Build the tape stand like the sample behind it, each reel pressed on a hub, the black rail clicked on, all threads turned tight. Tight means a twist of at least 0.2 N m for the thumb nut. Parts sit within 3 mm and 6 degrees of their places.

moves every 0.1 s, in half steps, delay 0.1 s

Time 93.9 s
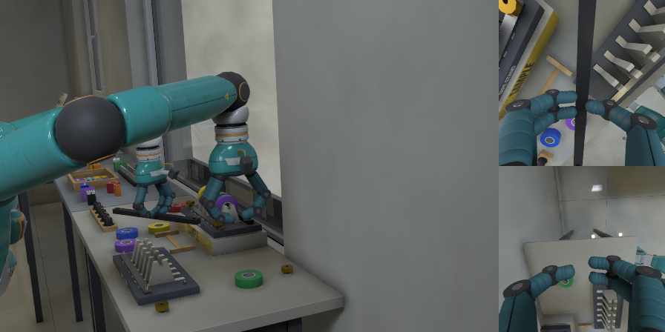C511 R490574512501600500407501463017t500482630i512516630m488516630e443523453 L439597598501600502430502428010t500513628i512486630m488486630e391536659

L542516388500566498500e573510419
L537524400500556498500
L531530415500546500500
L519536446500526500500
L509534475
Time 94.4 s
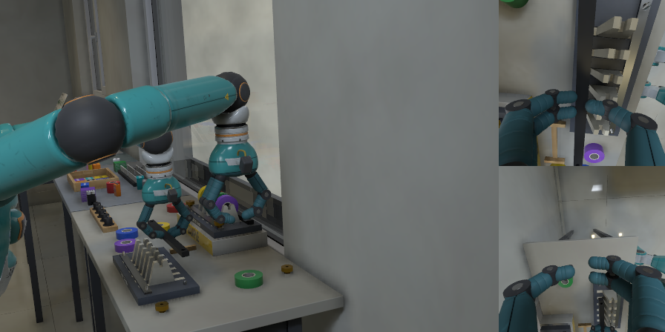C511 R490574511501600500407501463017t500482630i512516630m488516630e443523453 L447603577502600502408503462010t500513628i512486630m488486630e406541639

L505520493
L500506498
hold
hold
L500506500
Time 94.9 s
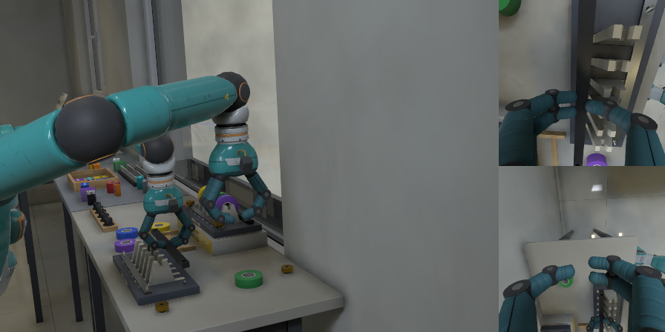C511 R490574512501600500407501463017t500482630i512516630m488516630e443523453 L448606576503600502408503462010t500513628i512486630m488486630e407542638

L500514498498502502500
L498522498
L498526500
L498522500
L500514500
